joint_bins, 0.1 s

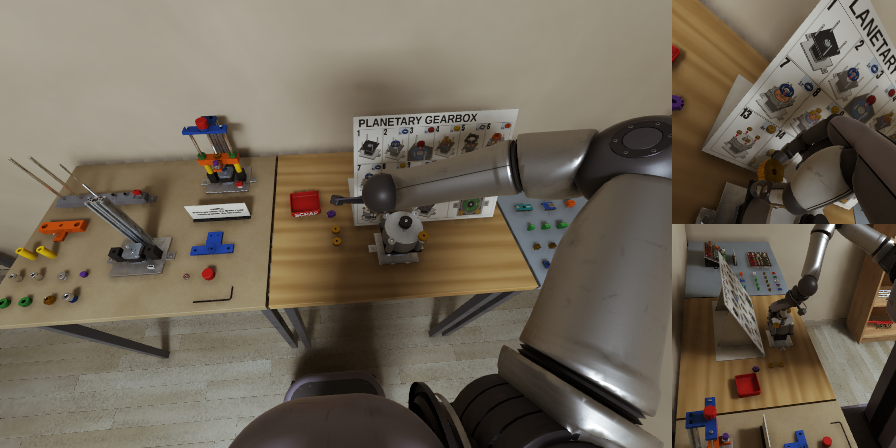R joints 121 35 39 115 59 58 -67, 509 -131 136, 0 0 -100, 93 -37 0, 12, tips 13 21 104, 13 54 105, 6 37 55, -8 35 49. Torso joints 809. Base. Camera 121 -7 669, 55 -4 -83, -7 -100 0

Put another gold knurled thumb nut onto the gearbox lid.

131 134 124 129 125 121 119 0 128 128 128 128 128 128 128 128 128 128 128 128 128 128 128 128
